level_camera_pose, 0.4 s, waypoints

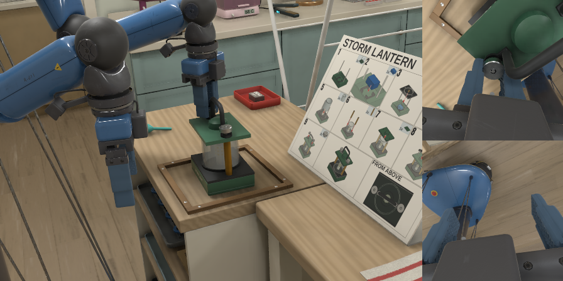R -165 379 720, 1 100 0, 10 0 -99, 94. L -40 396 1075, 0 100 1, -59 0 -80, 24. Base. Camera 539, -3 40 92, 100 8 0
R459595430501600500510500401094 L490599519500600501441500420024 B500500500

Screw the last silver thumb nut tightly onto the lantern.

L492599520500600501400500501015
